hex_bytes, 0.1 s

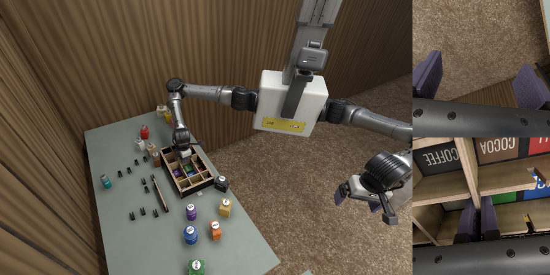R -118 906 757, 0 100 -1, 47 0 -88, 5. L 479 627 347, 0 100 0, -97 0 23, 94. Camera 961, 0 70 72, 100 0 0

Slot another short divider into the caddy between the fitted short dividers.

7FF8017F3800800800FEE800800800800800800000
